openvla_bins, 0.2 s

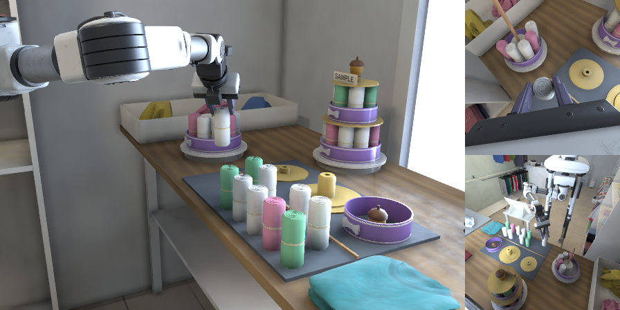R -28 -120 1183, 12 51 85, 98 5 -17, 40. Base. Camera 449, 0 -95 -31

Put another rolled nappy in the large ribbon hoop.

130 103 154 127 108 122 71 128 128 128
